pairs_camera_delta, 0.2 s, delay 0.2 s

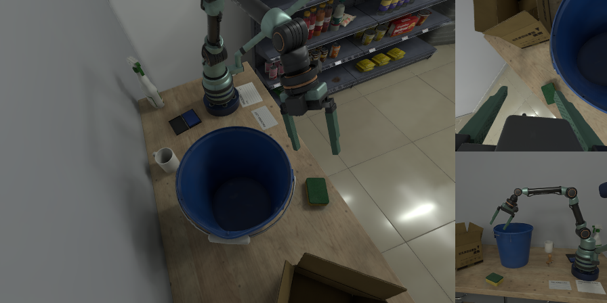R 195 -11 470, 37 82 44, -66 -10 75, 80. Camera 1664, -14 -51 -85

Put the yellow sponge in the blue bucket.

position x=+65 y=-11 z=+28 rotation rx=+3.8 ry=-14.2 rz=-7.8
